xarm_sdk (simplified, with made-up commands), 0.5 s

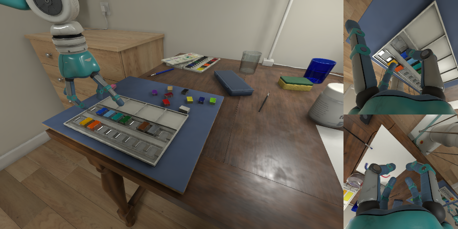R 336 -271 209, 1 1 -100, 0 100 1, 34, tips 0 -24 123, 24 0 123, 0 24 123, -24 0 123. L 350 398 58, 0 -1 -100, 99 14 0, 34, tips 0 24 123, 91 0 113, 0 -24 123, -96 0 108. Base. Head 29 37. Camera 153 42 267, 70 39 -60, 48 -87 0
right.set_servo_cartesian([335.8, -270.6, 209.2, 179.6, 0.3, 179.9])
right.set_gripper_position(228)
right.move_thumb(0.0, -23.5, 123.3)
right.move_index(23.7, 0.0, 123.3)
right.move_middle(0.0, 23.7, 123.2)
right.move_ring(-23.6, 0.0, 123.3)
left.set_servo_cartesian([350.0, 398.0, 58.4, -179.7, 0.4, 97.8])
left.set_gripper_position(232)
left.move_thumb(0.0, 24.0, 123.3)
left.move_index(91.3, 0.0, 112.8)
left.move_middle(0.0, -23.8, 123.4)
left.move_ring(-96.0, 0.0, 108.4)
base.move(0.0, 0.0, 0.0)
head.move(29.0, 36.6)

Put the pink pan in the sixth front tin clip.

right.set_servo_cartesian([336.0, -270.6, 209.0, 179.6, 0.3, 179.9])
right.move_thumb(0.0, -23.7, 123.0)
right.move_index(24.0, 0.0, 123.5)
right.move_middle(0.0, 24.0, 123.5)
right.move_ring(-24.0, 0.0, 123.5)
left.set_servo_cartesian([460.4, 469.5, 54.9, -179.8, -0.2, 105.9])
left.move_thumb(0.0, 24.6, 123.5)
left.move_index(96.7, 0.0, 108.5)
left.move_middle(0.0, -23.4, 122.9)
left.move_ring(-95.4, 0.0, 109.1)
base.move(-0.2, 0.0, 0.0)
head.move(29.1, 36.5)
